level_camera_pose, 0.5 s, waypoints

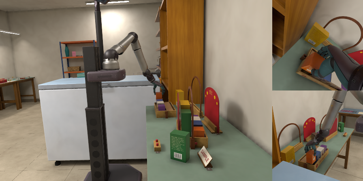R 204 370 1887, -1 100 0, 100 1 -3, 53, tips 15 12 124, 21 80 125, 4 80 125, -13 80 122, -28 77 109. Base. Camera 523, -1 17 99, 100 5 0
R551593722499600500600501497053t500500500i500500500m500500500r500500500l500500500 B500500500

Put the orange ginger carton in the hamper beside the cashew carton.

R551593719499600499600501499038t501509499i500495500m500498500r500499500
